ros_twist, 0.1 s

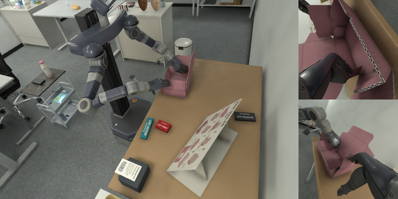R 467 -115 894, 13 44 -89, 56 71 43, 96, tips 15 -11 123, 21 104 125, 4 104 126, -13 106 121, -28 104 102. L 527 165 841, 60 45 -66, -53 84 10, 0, tips 15 -41 124, 21 -53 126, 4 -53 125, -13 -47 122, -28 -49 109. Base. Camera 906 -851 1694, -41 55 -72, 87 48 -13

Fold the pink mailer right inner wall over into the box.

right_twist: {linear: {x: -0.036, y: 0.109, z: -0.018}, angular: {x: 0.34, y: -0.09, z: -0.54}}
right_gripper: {position: 0.096}
right_thumb: {thumb_x: 0.000, thumb_y: 0.000, thumb_z: 0.000}
right_index: {index_x: 0.000, index_y: 0.000, index_z: 0.000}
right_middle: {middle_x: 0.000, middle_y: 0.000, middle_z: 0.000}
right_ring: {ring_x: 0.000, ring_y: 0.000, ring_z: 0.000}
right_little: {little_x: 0.000, little_y: 0.000, little_z: 0.000}
left_twist: {linear: {x: -0.003, y: 0.004, z: -0.010}, angular: {x: 0.00, y: 0.00, z: 0.00}}
left_gripper: {position: 0.000}
left_thumb: {thumb_x: 0.000, thumb_y: 0.000, thumb_z: 0.000}
left_index: {index_x: 0.000, index_y: 0.000, index_z: 0.000}
left_middle: {middle_x: 0.000, middle_y: 0.000, middle_z: 0.000}
left_ring: {ring_x: 0.000, ring_y: 0.000, ring_z: 0.000}
left_little: {little_x: 0.000, little_y: 0.000, little_z: 0.000}
cmd_vel: {linear: {x: 0.000, y: 0.000}, angular: {z: 0.00}}
